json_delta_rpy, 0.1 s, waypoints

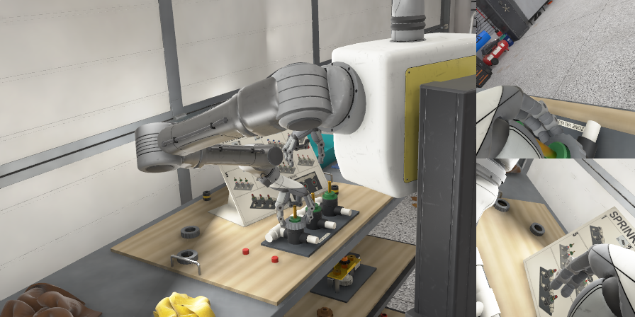R 606 -161 200, 0 0 -100, 55 84 0, 76, tips 11 5 134, 26 97 136, 7 97 136, -11 43 71. L 468 -9 86, 0 -1 -100, 26 97 -1, 55, tips 13 -15 134, 26 -86 136, 7 -86 136, -11 -43 71. Base. Camera -700 833 741, 83 -47 -30, -52 -85 -7

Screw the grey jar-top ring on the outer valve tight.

{"right": {"position": {"x": 0.1, "y": 0.2, "z": -0.1}, "grip": 0.73, "thumb": {"thumb_x": -0.1, "thumb_y": 0.6, "thumb_z": -0.2}, "index": {"index_x": 0.0, "index_y": -0.7, "index_z": -0.1}, "middle": {"middle_x": 0.0, "middle_y": 0.7, "middle_z": 0.0}, "ring": {"ring_x": 0.0, "ring_y": 0.0, "ring_z": 0.1}}, "left": {"position": {"x": 0.1, "y": 0.4, "z": -0.3}, "rotation": {"roll": 0.6, "pitch": 0.0, "yaw": -20.0}, "grip": 0.36, "thumb": {"thumb_x": 1.0, "thumb_y": -19.7, "thumb_z": -2.5}, "index": {"index_x": -1.1, "index_y": 9.0, "index_z": -1.0}, "middle": {"middle_x": 0.0, "middle_y": 9.4, "middle_z": -2.5}, "ring": {"ring_x": 0.0, "ring_y": 0.0, "ring_z": -2.5}}, "base": {"forward": -0.2, "left": 0.4, "turn_left": -0.1}}
